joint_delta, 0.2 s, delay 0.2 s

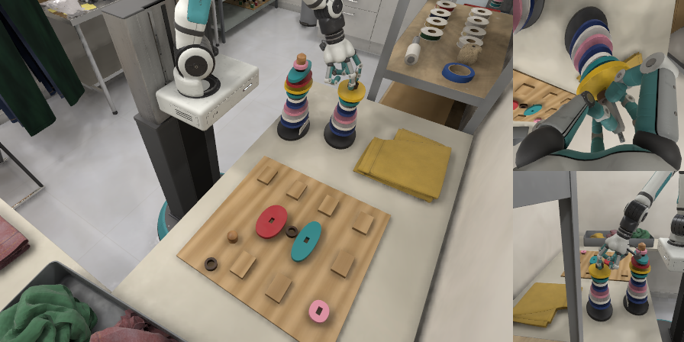R joints -47 9 122 -31 34 69, 453 321 232, 42 2 -91, 91 2 42, 49, tips 0 28 100, 26 -8 108, 22 25 148, -24 27 149, -26 -8 108. Torso joints 690. Base. Camera 719 -626 842, -37 54 -76, 83 56 0

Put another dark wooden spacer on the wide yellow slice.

R501509506488485514485t500499500i499500501m492498498r508498499l501501500 B500500500
